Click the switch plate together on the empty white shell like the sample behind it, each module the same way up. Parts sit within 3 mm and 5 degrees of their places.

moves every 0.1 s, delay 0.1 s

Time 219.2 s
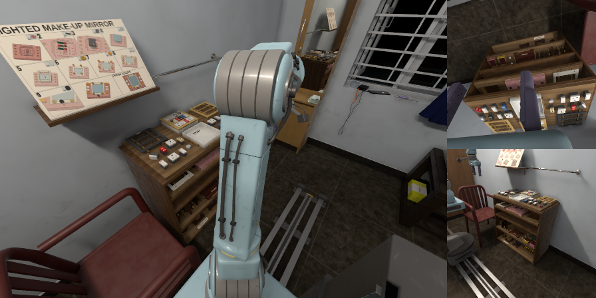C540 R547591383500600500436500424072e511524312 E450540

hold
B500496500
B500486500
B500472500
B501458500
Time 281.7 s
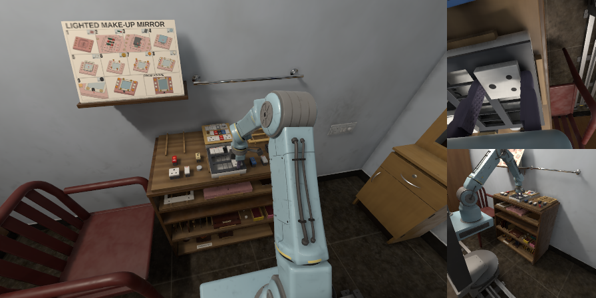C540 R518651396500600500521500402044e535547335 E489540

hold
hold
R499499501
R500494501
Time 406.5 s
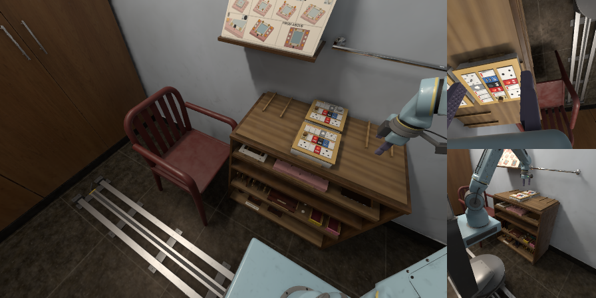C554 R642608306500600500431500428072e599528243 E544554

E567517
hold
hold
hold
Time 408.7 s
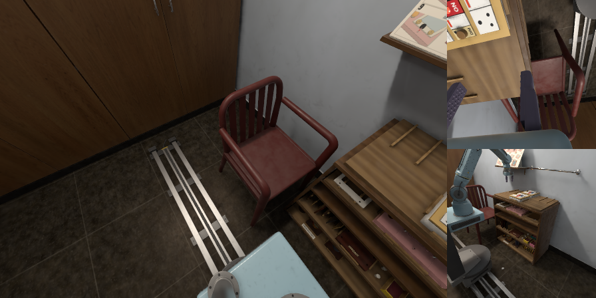C557 R656607271500600500416500445072e599526220 E557557

B500554501
B499548501
B499540500
B500531500
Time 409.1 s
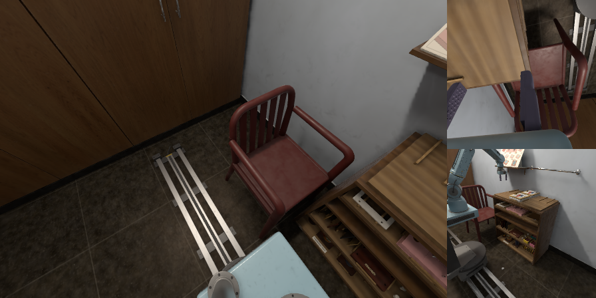C558 R656607271500600500416500445072e600526219 E557557

B501521500
B500512500
hold
hold
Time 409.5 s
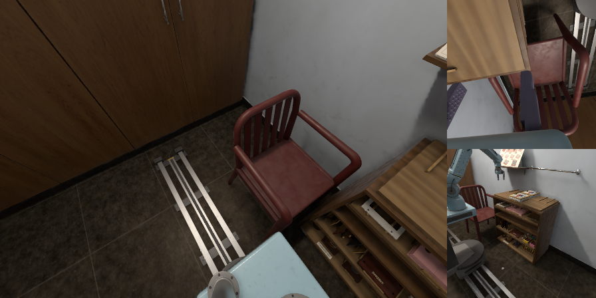C557 R656607271500600500416500445072e599526220 E557557

hold
hold
hold
hold
E494500
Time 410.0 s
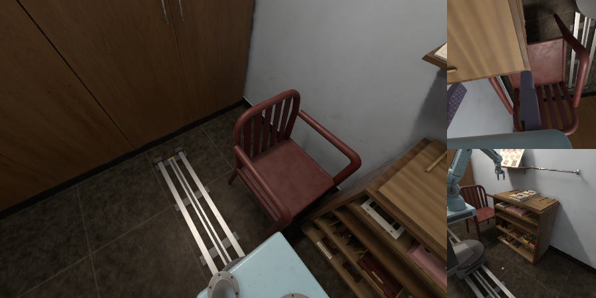C557 R656607271500600500416500445072e599526220 E557557

E474499
E443497
E409495
E381494
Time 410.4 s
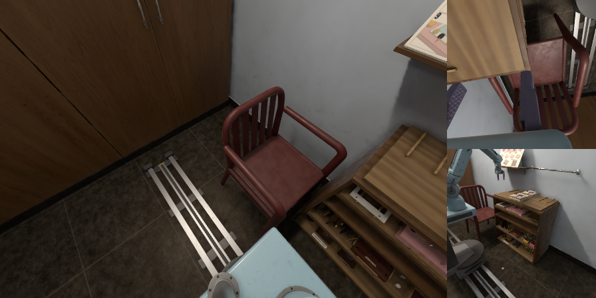C557 R645607301500600500429500430072e599527240 E546557

E366493
E363493
E375494
E400495
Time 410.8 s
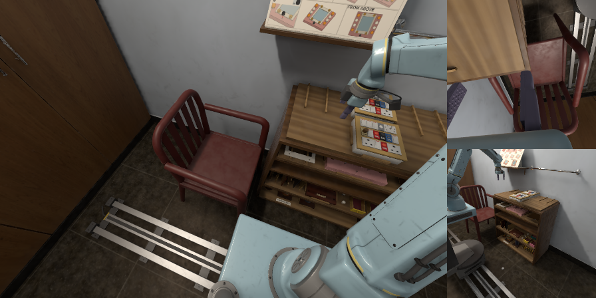C555 R575608373500600500484500401072e575527296 E510555

E435497
hold
hold
hold
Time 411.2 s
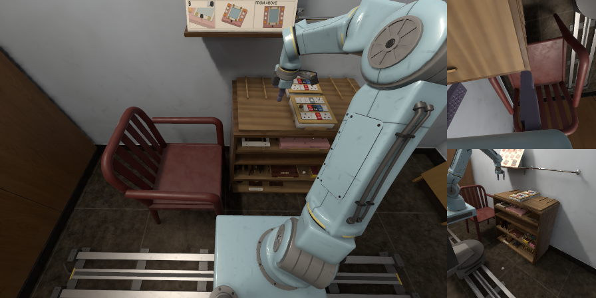C555 R551608383500600500500500400072e563527308 E500554

hold
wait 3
B500501500
B500505500
B500510500
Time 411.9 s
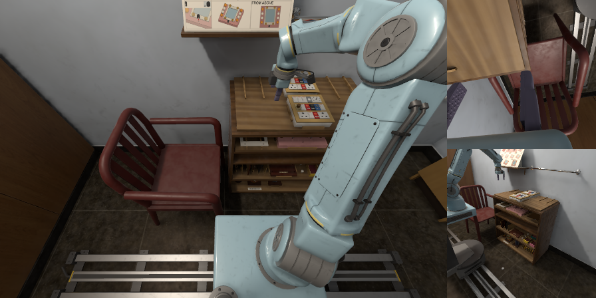C555 R550608383500600500500500400072e563527308 E500554

B500515500
B500520500
B500525500
B500530500
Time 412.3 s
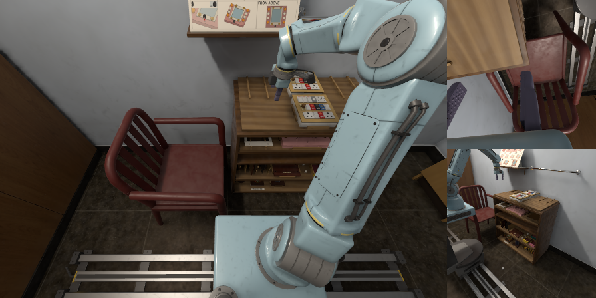C555 R550608383500600500500500400072e563527308 E500554

B500534500
B500538500
B500542500
B500546500
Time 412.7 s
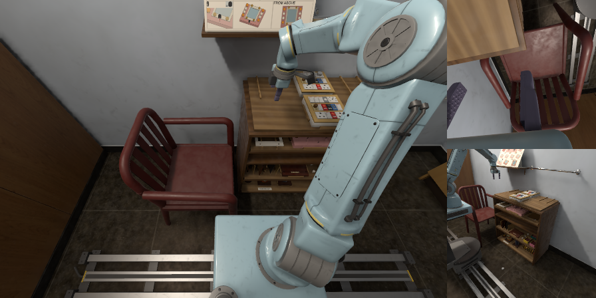C555 R550608383500600500500500400072e563527308 E500554

B500550500
B500553500
B500556500
B500560501
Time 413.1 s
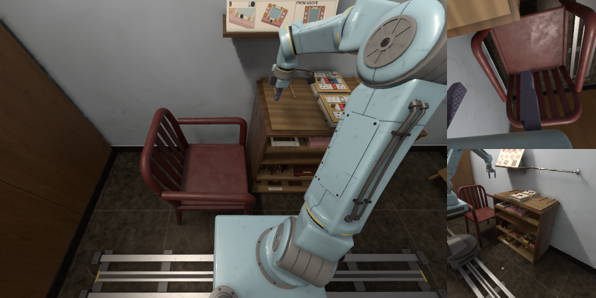C555 R551608383500600500500500400072e563527308 E500554

B499563501
B499565500
B501566500
B501568500
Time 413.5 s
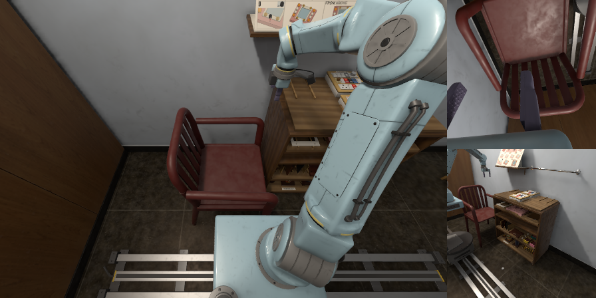C555 R551608383500600500500500400072e563527308 E500554

B499569500
B499570500
B500572500
B500573500
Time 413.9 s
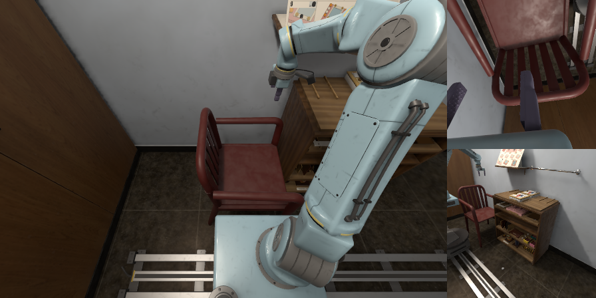C555 R551608383500600500500500400072e563527308 E500554

B500573500
B500572500
B500572500
B500570501
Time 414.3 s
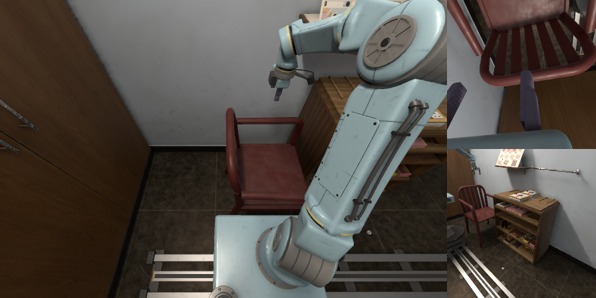C555 R551608383500600500500500400072e563527308 E500554

B500569501
B500568500
B500567500
B500564500
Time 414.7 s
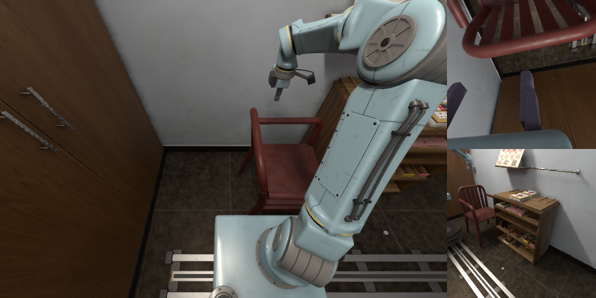C555 R551608383500600500500500400072e563527308 E500554

B500561500
B500559500
B500556500
B500553500
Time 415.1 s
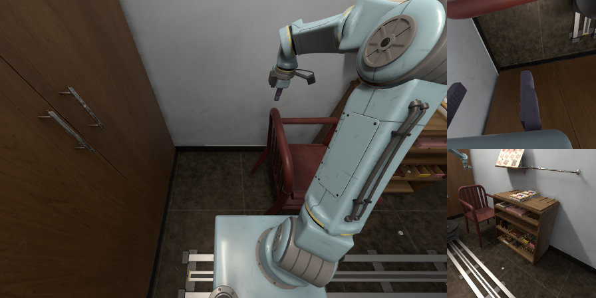C555 R551608383500600500500500400072e563527308 E500554

B500550500
B500546500
B500541500
B500537500
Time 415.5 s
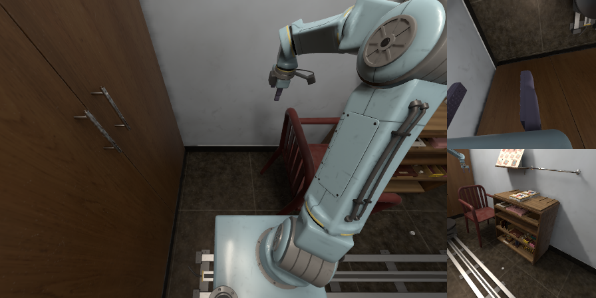C555 R551608383500600500500500400072e563527308 E500554

B500533500
B500529500
B500524501
B500519500
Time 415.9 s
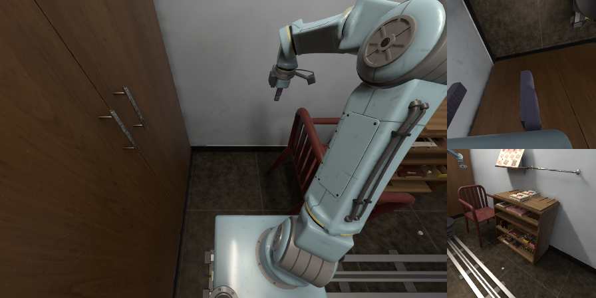C555 R551608383500600500500500400072e563527308 E500554

B500515500
B500510500
B500505500
hold
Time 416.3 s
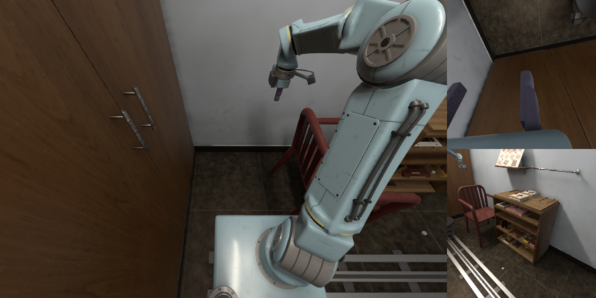C555 R551608383500600500500500400072e563527308 E500554

hold
hold
hold
E489501
E464504
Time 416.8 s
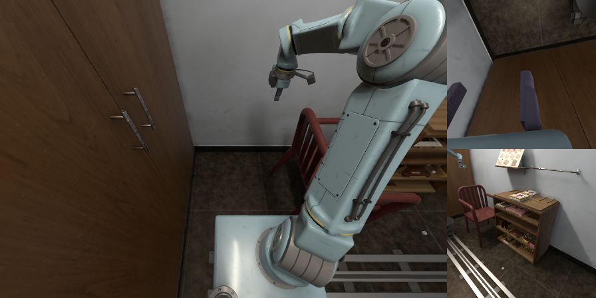C555 R549608383500600500501500400072e562527308 E500555

E434507
E413509
E412510
E434507
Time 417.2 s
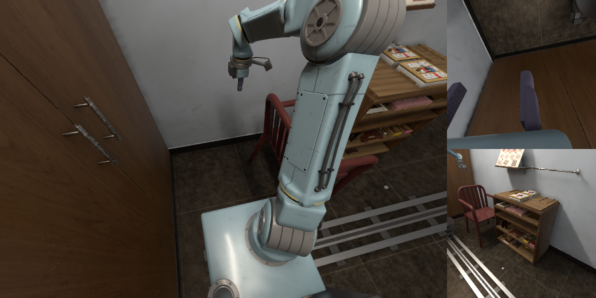C557 R500607392500600500532500405072e535527324 E482556

hold
hold
hold
hold
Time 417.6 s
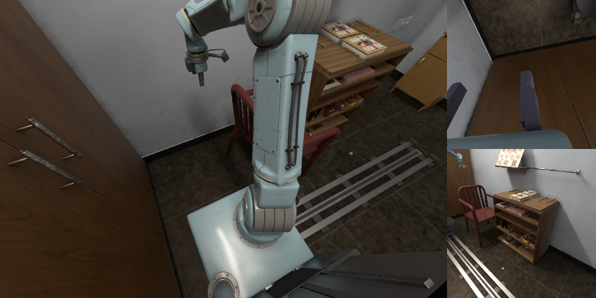C557 R479607391500600500544500410072e523527328 E474557

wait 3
B500499500
B500495500
B500490500
B500485500
